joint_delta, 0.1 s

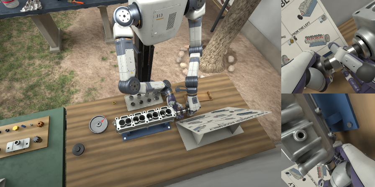R joints 49 17 -116 87 -35 -91 -77, 534 -58 103, 88 17 44, 47 -30 -83, 57, tips 15 11 124, 21 83 126, 4 83 125, -12 84 122, -27 86 109. L joints 18 12 -44 95 -2 -60 42, 544 8 50, 12 -12 -98, -98 15 -14, 0, tips 17 -43 120, 20 -57 123, 5 -34 107, -9 -31 74, -19 -33 68. Torso joints 826. Base. Camera 721 -444 950, -44 22 -87, 44 90 1

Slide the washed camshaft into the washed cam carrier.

R500501499502498498500499t500500500i500500500m500500500r500500500l500500500 L500497497507498494499500t500484493i500509497m500503497r500500500l501500500 B500500500
